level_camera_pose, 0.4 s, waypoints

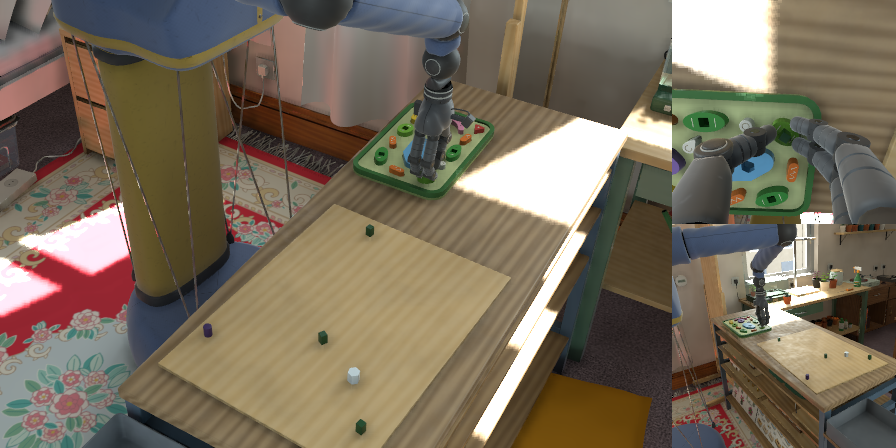R 223 1135 1609, 0 100 0, -52 0 -85, 18, tips 0 -21 177, 15 17 177, -15 22 179. Base. Camera 1185, 1 63 78, 100 -1 0
R556784652500600500448500415018t500500500i500500500m500500500 B500500500

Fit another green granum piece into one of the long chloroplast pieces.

R556783652500600500448500415019t500499500i500503501m500499500 B500501500
